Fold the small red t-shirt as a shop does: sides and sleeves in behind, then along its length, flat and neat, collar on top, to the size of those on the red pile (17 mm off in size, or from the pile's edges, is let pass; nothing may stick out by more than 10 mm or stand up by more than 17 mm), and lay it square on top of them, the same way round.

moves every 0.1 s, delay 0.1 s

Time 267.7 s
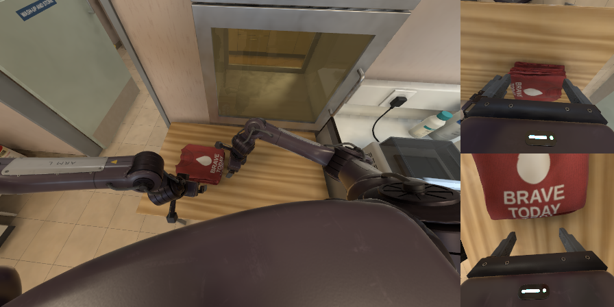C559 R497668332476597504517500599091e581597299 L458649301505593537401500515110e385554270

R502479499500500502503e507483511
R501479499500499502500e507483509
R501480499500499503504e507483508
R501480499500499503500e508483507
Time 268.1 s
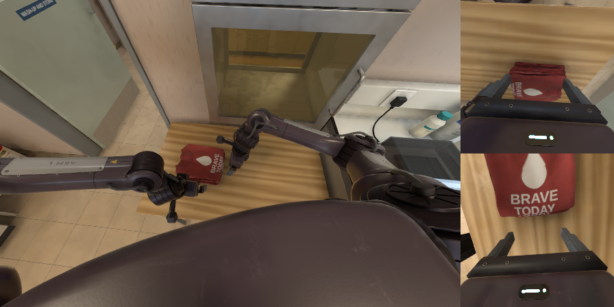C559 R498659332474596504517500599099e585590303 L458649301505593537401500515110e385554270

R501480499501499503503e508484506
R500480499501500503500e507487504
R500480499500500503500e506491502
R499480499500499503500e506488503
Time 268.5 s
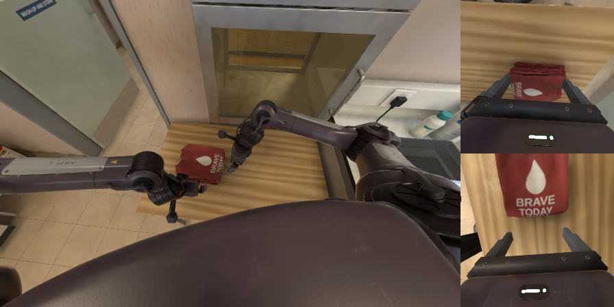C559 R498651332470595505516500599106e589583305 L458649301505593537401500515110e385554270

R499480499501499503504e508486503
R500482499501499503500e506488502
R500485498500499503500
R500489499
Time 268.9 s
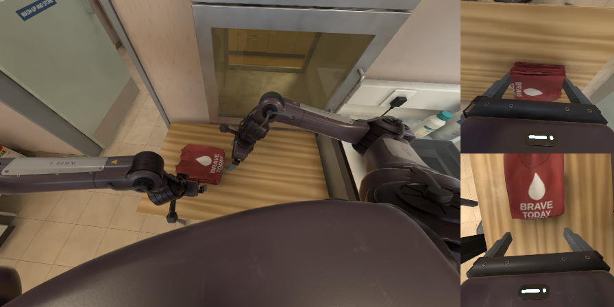C559 R498642332465594505515500599110e592578306 L458649301505593537401500515110e385554270

R499492499500500501500
hold
hold
hold
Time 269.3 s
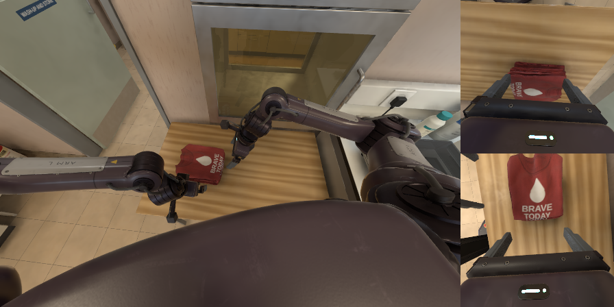C559 R498639332463593505515500599110e593576306 L458649301505593537401500515110e385554270

hold
hold
R500500500
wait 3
R502498497 L500496500499500500500
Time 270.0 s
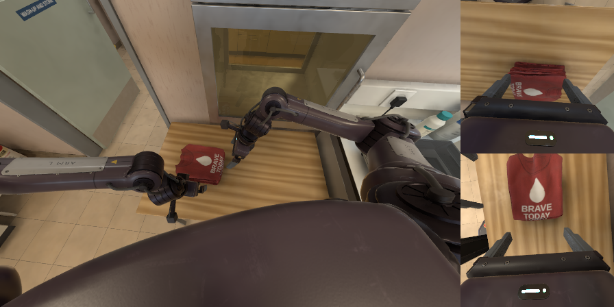C559 R498639332463593505515500599110e593576306 L458649301505593537401500515110e385554270

R504496495 L500493501
R508495494 L499489503498500501500e503489505
R510494492 L499486503496500501500
R512492491 L499483505495500501500
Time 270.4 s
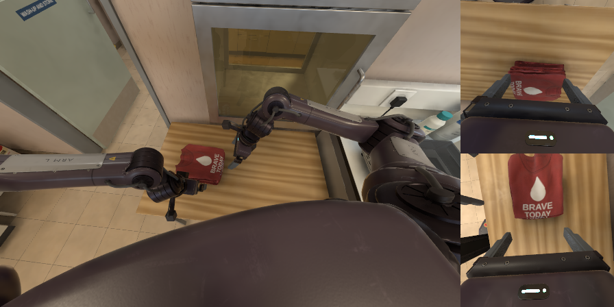C559 R500638330463593505515500599110e595576305 L458646302505593535401500515110e385552271

R513492490 L499482506495500501500
R513492490 L498481506495500501500
R513491490 L498481505495500500500
R513491490 L499481505496500500500
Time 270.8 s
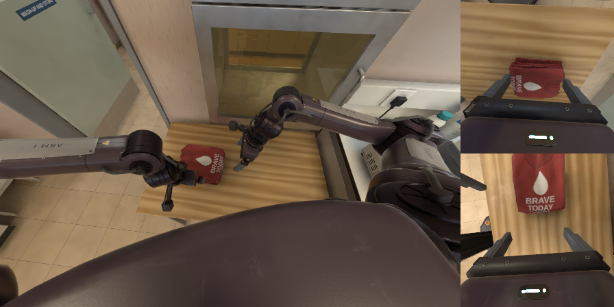C559 R505635327463593505515500599110e600573301 L457638305504596528401500515110e386546272

R513492490 L499481505496500501500
R513492490 L498481506495500501500
R513492490 L498481506495500501500e505485503
R513492490 L498481505495500501500e506480503
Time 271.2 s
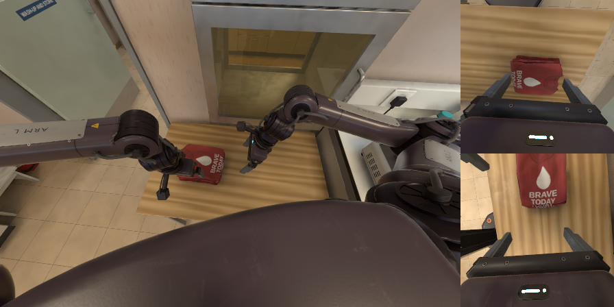C559 R512631322463593505515500599110e608567296 L456629308503598520401500515110e388540273

R513492490 L498481505495500501500e507477502
R512492490 L499483504496500501500e507481502
R510492491 L498485504496500500500e507484501
R508494494 L498488503497500500500e505485500
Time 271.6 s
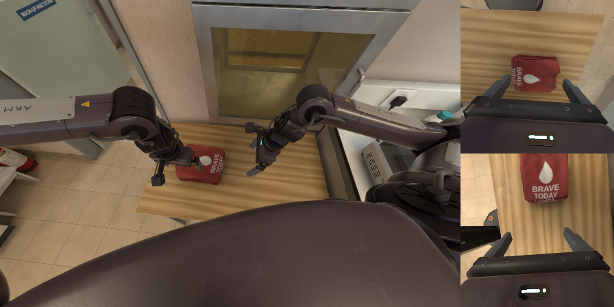C559 R516628319463593505515500599110e611564292 L456622310502599514401500515110e390532273

R505497495 L499491502498500500500e506489501
R502498497 Le504494501
hold
L499500499
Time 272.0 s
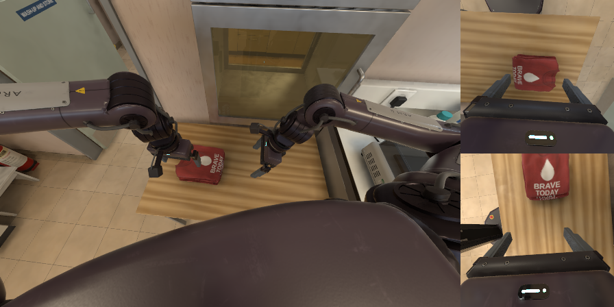C559 R519626317463593505515500599110e614561289 L455619312502599510401500515110e391527273

hold
hold
hold
L499499498
L498500498
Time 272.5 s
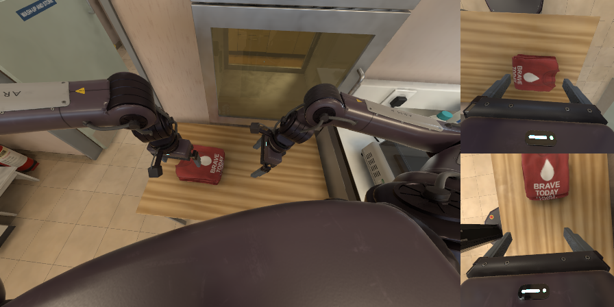C559 R519626317463593505515500599110e614561289 L455619312502599510401500515110e391527273

hold
hold
L499499499
hold
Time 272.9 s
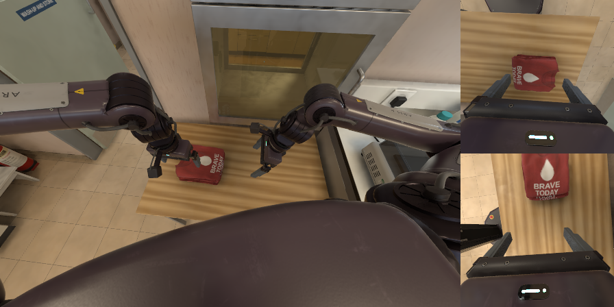C559 R519626317463593505515500599110e614561289 L455619312502599510401500515110e391528273

hold
hold
hold
hold
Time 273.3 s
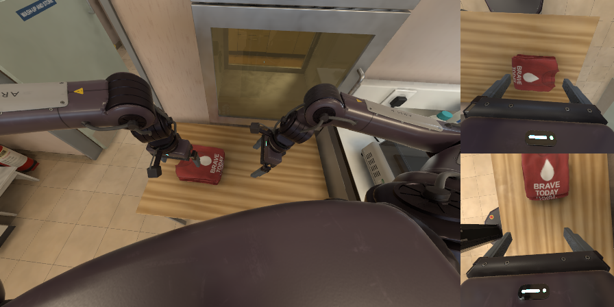C559 R519626317463593505515500599110e614561289 L455619312502599510401500515110e391528273

hold
hold
hold
hold
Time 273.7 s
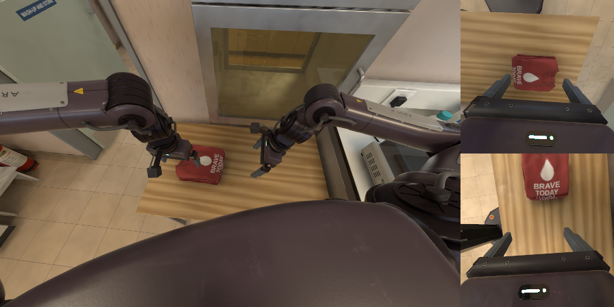C559 R519626317463593505515500599110e614561289 L455619312502599510401500515110e391528273

done
